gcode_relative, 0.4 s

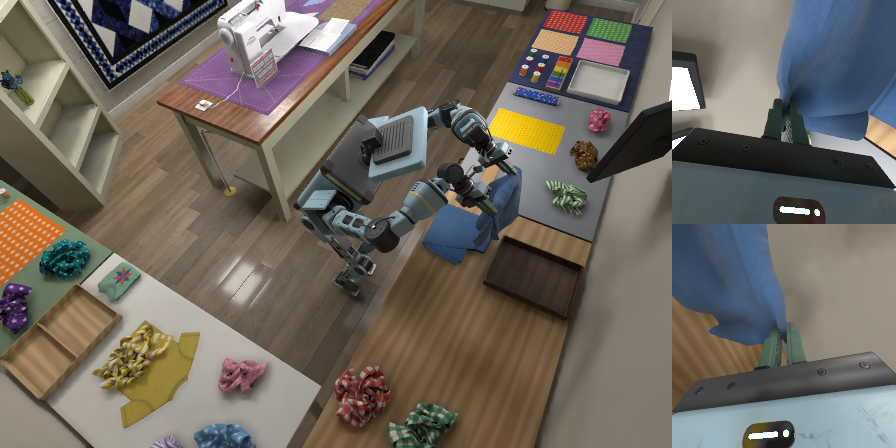R 646 -96 478, 82 1 -57, 57 -4 82, 9. L 658 118 474, 82 0 -57, -57 5 -82, 8. Base. Camera 626 -995 1576, -33 46 -82, 87 49 -8

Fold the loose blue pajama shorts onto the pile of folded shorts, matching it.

T1 G91 G1 X0.0 Y0.0 Z0.0 A0.0 B0.0 C0.0 S6.0
T2 G91 G1 X0.0 Y0.0 Z0.0 A0.0 B0.0 C0.0 S6.3
M100 (base) 20.2 -62.3 -0.1
